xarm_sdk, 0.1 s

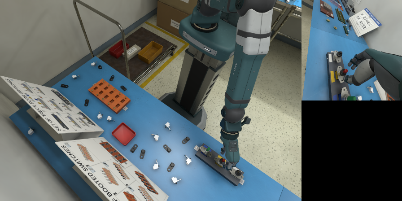R 435 475 101, 0 0 -100, 64 77 0, 31, tips 15 24 124, 24 70 125, 6 69 125. Base. Camera 812 384 870, -38 -37 -85, -72 69 2
arm.set_servo_cartesian([435.2, 475.5, 100.8, 179.9, 0.2, 140.5])
arm.set_gripper_position(272)
arm.move_thumb(15.2, 23.8, 124.3)
arm.move_index(24.1, 69.7, 125.2)
arm.move_middle(6.1, 69.3, 125.3)
base.move(0.0, 0.0, 0.0)

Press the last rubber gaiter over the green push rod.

arm.set_servo_cartesian([437.7, 439.2, 116.8, 180.0, 0.4, 138.5])
arm.set_gripper_position(271)
arm.move_thumb(15.1, 23.9, 124.4)
arm.move_index(23.9, 70.2, 125.1)
arm.move_middle(6.5, 69.9, 125.3)
base.move(0.1, 0.0, 0.0)
